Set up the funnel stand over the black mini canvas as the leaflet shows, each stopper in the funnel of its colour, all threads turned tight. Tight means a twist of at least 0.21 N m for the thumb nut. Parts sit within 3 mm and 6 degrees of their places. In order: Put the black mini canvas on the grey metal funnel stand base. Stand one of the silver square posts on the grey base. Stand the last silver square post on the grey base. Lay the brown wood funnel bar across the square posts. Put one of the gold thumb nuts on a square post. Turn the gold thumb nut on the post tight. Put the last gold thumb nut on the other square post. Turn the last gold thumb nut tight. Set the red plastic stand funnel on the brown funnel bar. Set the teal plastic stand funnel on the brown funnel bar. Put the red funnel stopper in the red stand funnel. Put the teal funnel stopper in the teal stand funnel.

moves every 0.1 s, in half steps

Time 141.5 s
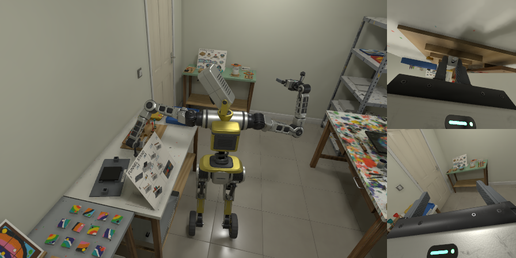C533 R670649653472509595595514527110e684714583 L407774611514565575402500518020e433688607

L499438498499502503500
L496434495495506506500
L484440482486514517500
L471452467476524529500
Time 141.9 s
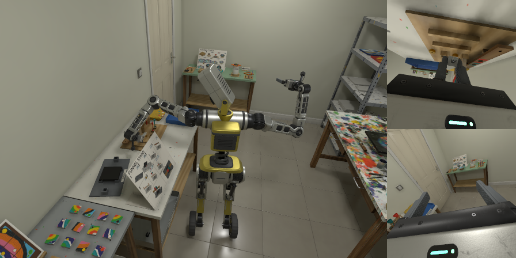C533 R670649653472509595595514527110e684714583 L404761608513572568404493526020e437683615

L460470454468532537500
L454484447463536543500e518514532
L451488444460538546500
L449486445458538547500
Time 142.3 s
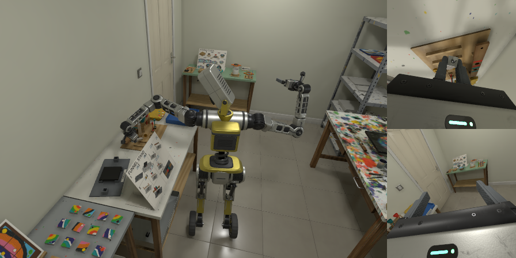C533 R670649653472509595595514527110e684714582 L394757597502590543420475555020e441685622

L447484445460538546500
L447484445460538546500
L446482444460536546500
L445480446460536546500
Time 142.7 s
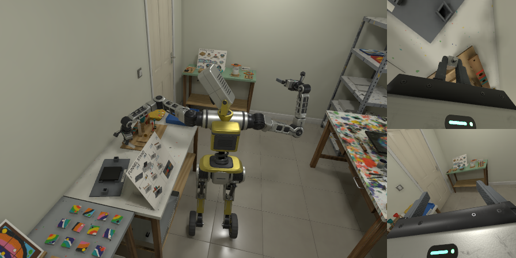C533 R670649653472509595595514527110e684714582 L384754587481596520446473579020e444689627

L445478446458538547500
L446478448458538545500
L447478452461536544500
L450478455465534541500
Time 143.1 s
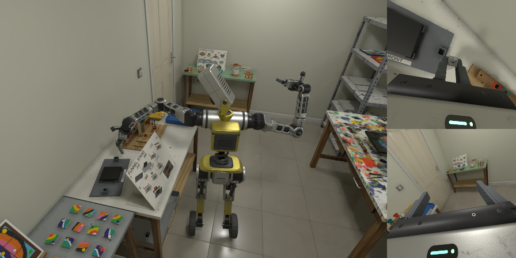C533 R670649653472509595595514527110e684714582 L371749574448585500481489598020e446694629

L463480463471528534500
L473486475478520524500
L488492487489510512500
hold
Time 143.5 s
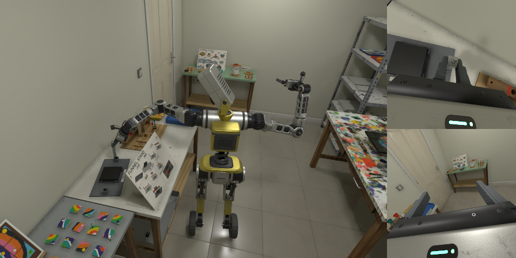C533 R670649653472509595595514527110e684714582 L366746570436577496494500600020e445698628

hold
L500500500
L500502500
L498510501
L498518501
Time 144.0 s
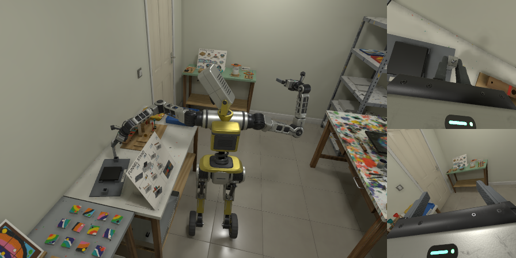C533 R670649653472509595595514527110e684714582 L366747570436577496494500600020e445698628

L498528501
L500532500
L502534499
L500532500
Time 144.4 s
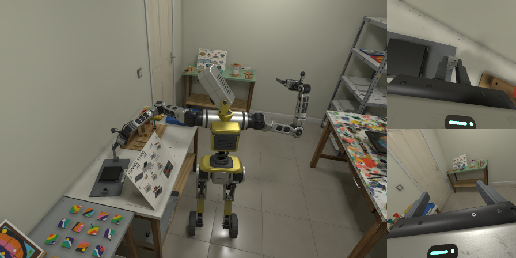C533 R670649653472509595595514527110e684714582 L365754570436577496494500600020e445700627

L500526500
L500520500
hold
hold
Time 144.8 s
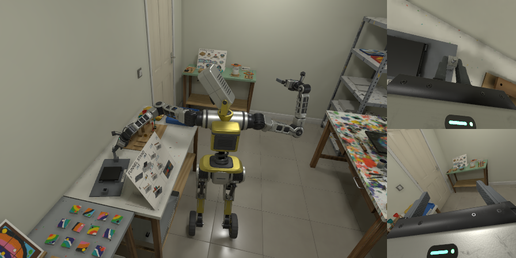C533 R670649653472509595595514527110e684714582 L365758570436577496494500600020e444701627

L502500499
hold
L500500500500500500522
hold
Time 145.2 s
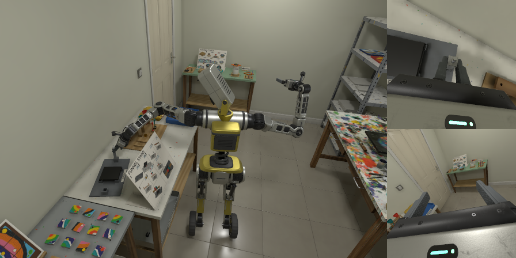C533 R670649653472509595595514527110e684714582 L365759570436577496494500600031e444701627

hold
hold
L503496501
L517478501
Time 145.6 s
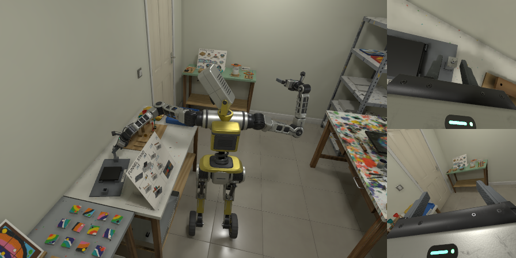C533 R670649653472509595595514527110e684714582 L365758570436577496494500600042e445701627

L532456502
L544438505
L550434512500500500508
L548448539501502496500
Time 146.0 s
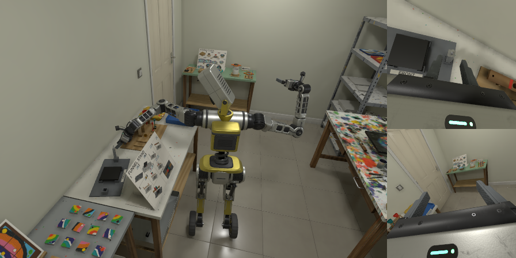C533 R670649653472509595595514527110e684714582 L374746571436577496494500600050e449698633

L543466570499506492500
L536484594499508490500
L529496604499508490500
L528502609501508489500
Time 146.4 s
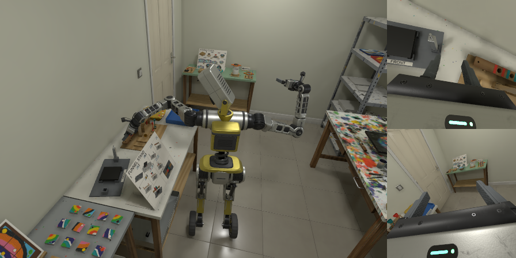C533 R670649653472509595595514527110e684714582 L382742586440580499499501600050e463696644

L529502610501508489500
L529502610498510488500
L528502609498510488500
L528500609500508487500
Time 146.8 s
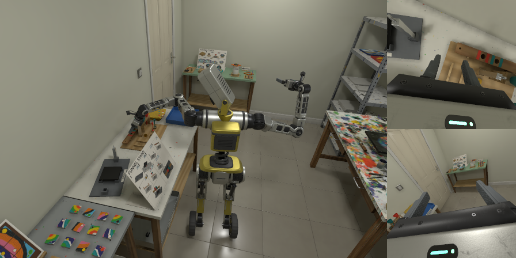C533 R670649653472509595595514527110e684714582 L389742613448585502506501600050e478694651

L528500609501508489500
L528502609501510489500
L528502609498510488500
L524508603498508488500
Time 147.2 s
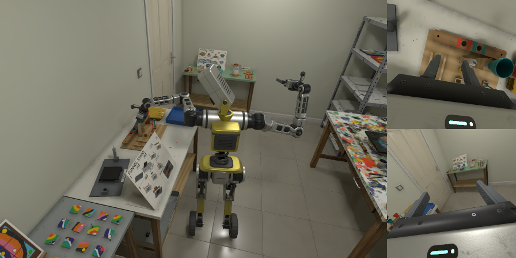C533 R670649653472509595595514527110e684714582 L395742636456590505513501599050e489693653

L519516593501508491500
L503534564502506493500
L488552535
L479562513
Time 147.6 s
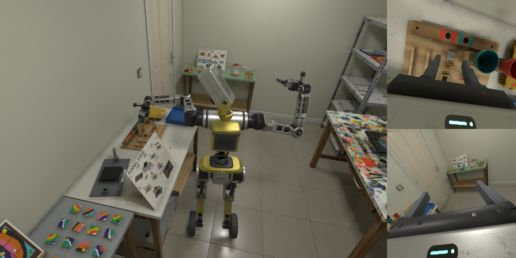C533 R670649653472509595595514527110e684714582 L396749651461592506517500599050e490696653

L477562505500500500500
L478556503
L482546502
L490526501
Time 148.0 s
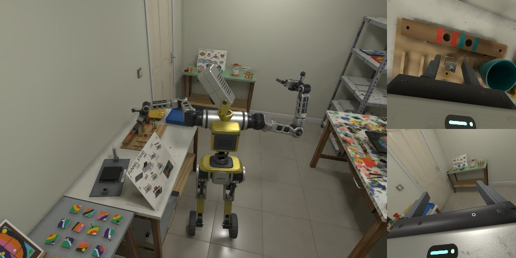C533 R670649653472509595595514527110e684714582 L392761652461592506517500599050e485703652

L496508499
hold
hold
L500498500500500500489
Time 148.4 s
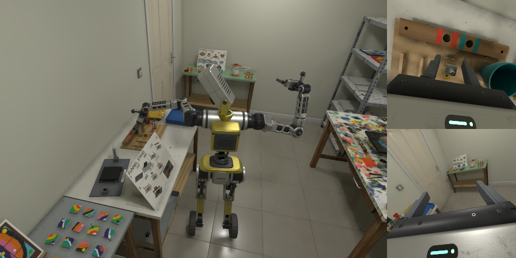C533 R670649653472509595595514527110e684714582 L391762652461592506517500599046e484703652

L501496497500500500461
hold
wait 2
L500496500
L500476500
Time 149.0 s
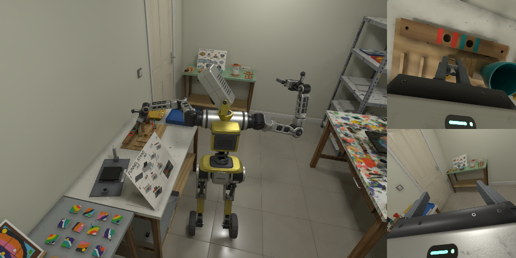C533 R670649653472509595595514527110e684714582 L391762652461592506517500599020e485703652

L499452498
L500432494
L498420488500496500500
L495412470500488500500
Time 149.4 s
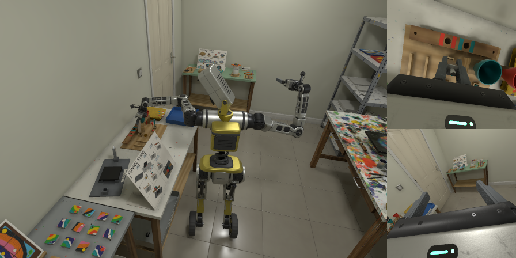C533 R670649653472509595595514527110e684714582 L391751651461592506516500599020e485696652

L490408449500480500500
L487414431500474500500
L485426419500470500500
L484444409500466500500
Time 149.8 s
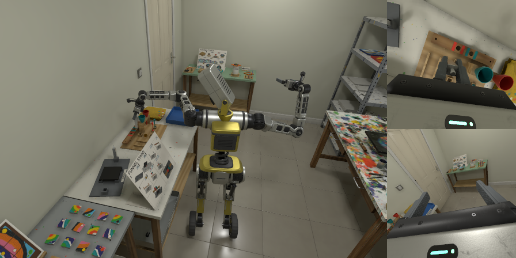C533 R670649653472509595595514527110e684714582 L389730637460592499497500600020e481687651

L483460400500464500500
L483476399500462500500
L482486397500462500500
L482492397498462501500
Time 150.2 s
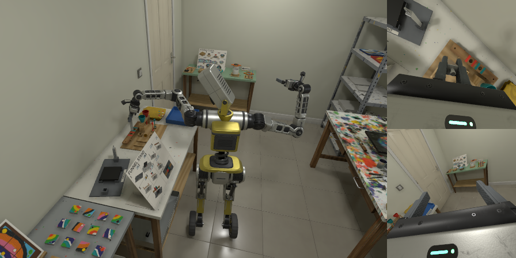C533 R670649653472509595595514527110e684714582 L385724615462592488470500595020e472684648

L483496399498462501500
L485498400500462500500
L486500404500464500500
L487500420500472500500
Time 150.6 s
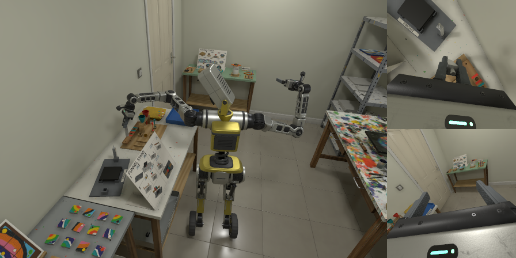C533 R670649653472509595595514527110e684714583 L381724593467592478444500583020e461685642

L490498442500480500500
L495498472500488500500
L499498492
L502500499498500501500
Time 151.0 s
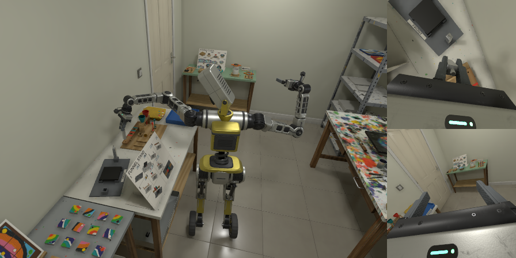C533 R670649653472509595595514527110e684714582 L380724585470592475436500577020e456685638

hold
hold
B500500499
B500500489
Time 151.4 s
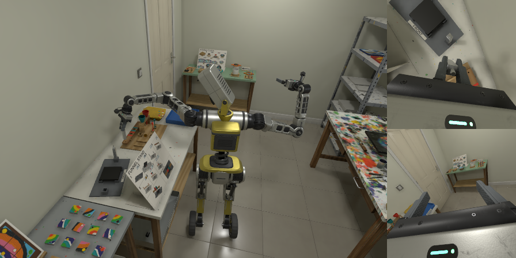C533 R670649653472509595595514527110e684714582 L380724585470592474436500577020e456685639

B500500472
R502500499 L501498504 B500500455
R503500497 B500500446
L501498504 B500500446
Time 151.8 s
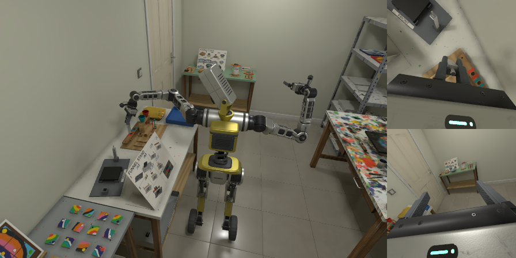C533 R680649639483509598598514516110e685714567 L384724606467592478446500584020e466685650

B500500456
B500500473
R499500503 L498500496 B496500491
R497500504 L497500495 B485500501
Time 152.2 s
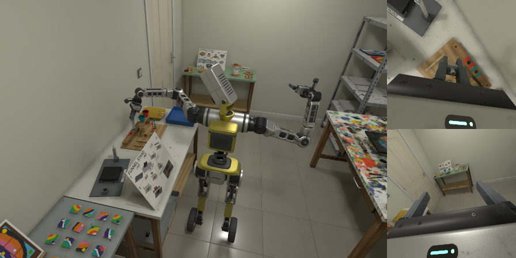C533 R686649627492510599599514507110e685714555 L388724621465592481454501589020e474685657

B472500502
B465500500
B470500500
B485500501
